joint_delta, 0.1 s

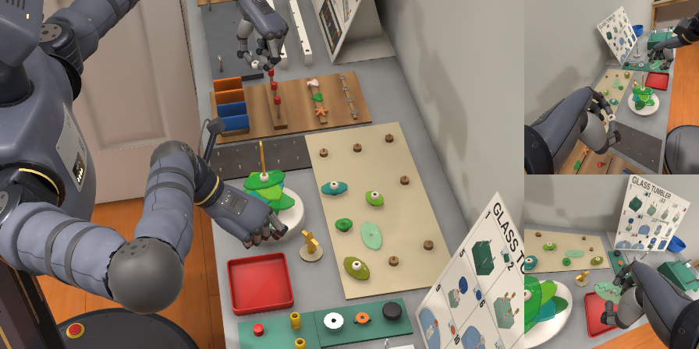R joints 118 44 -113 140 62 -85 135, 436 -143 944, 14 22 -96, 85 -53 0, 19, tips 17 23 107, 17 70 107, 6 45 62, -10 42 56, -22 42 51. L joints 89 63 -64 110 111 -74 14, 460 179 1057, -23 -25 -94, -74 67 0, 4, tips 18 -33 106, 19 -60 108, 7 -44 67, -10 -41 60, -21 -41 54. Torso joints 604. Camera 459 -1107 2012, -1 72 -69, 99 -7 -8

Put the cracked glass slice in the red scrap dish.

R429484444503410468600485t501508498i501492498m500500501r500499501l500500500 L500500500500500499500498t500499499i500503499m500500500r500500500l500500499
